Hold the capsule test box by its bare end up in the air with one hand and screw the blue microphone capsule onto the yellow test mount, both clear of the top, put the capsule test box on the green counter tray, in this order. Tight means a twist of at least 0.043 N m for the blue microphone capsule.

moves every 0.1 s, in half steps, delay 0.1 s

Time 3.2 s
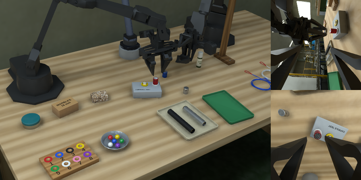C534 R529687551500600495416497446040 L545675574446498416498600499066

R505500503
R497520505500498498500
R493538505
R490544503500498500500
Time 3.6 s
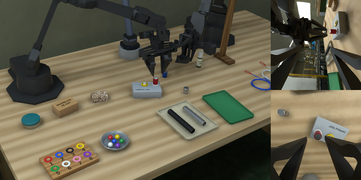C534 R528690551500600495416497445040 L545675575446498416498600499066

R494540503
R496532503
hold
R504500501499498496500
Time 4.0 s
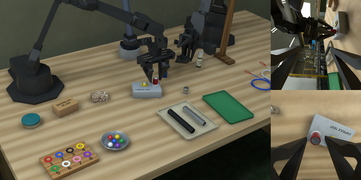C534 R527696551499600495417497445040 L545675575446498416498600499066

R506488501
hold
R506486501501500496500
hold
R506486501501500496460
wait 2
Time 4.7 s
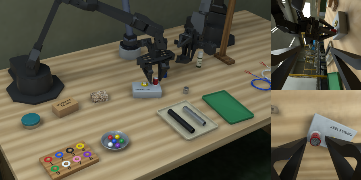C534 R527697551499600495417497445033 L545675575446498416498600499066

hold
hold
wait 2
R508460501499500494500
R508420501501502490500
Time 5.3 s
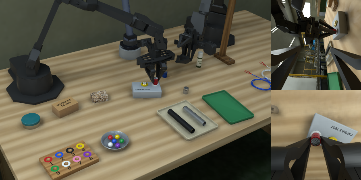C534 R527697552499600495417497445019 L545675575446498416498600499066

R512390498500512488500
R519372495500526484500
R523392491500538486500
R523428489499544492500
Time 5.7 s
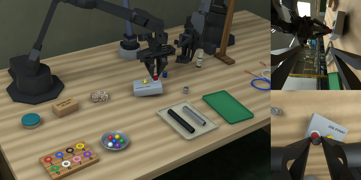C534 R527687551499600495412497452023 L545675575446498416498600499066

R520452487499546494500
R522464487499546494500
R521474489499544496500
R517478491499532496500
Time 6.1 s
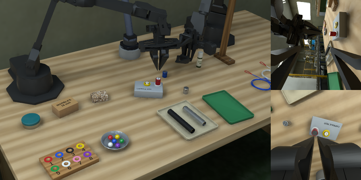C534 R530681550500600495403499477000 L545675575446498416498600499066

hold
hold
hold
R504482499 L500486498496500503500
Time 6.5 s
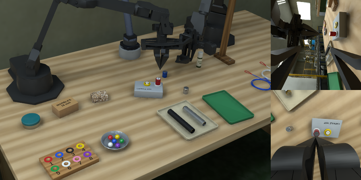C534 R531680549499600494401498487000 L545675575446498416498600499066

hold
R504482499499500494500
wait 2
R503492504501488496540
R501500504502476498500
R501508506502466500500
R501510506502462500500
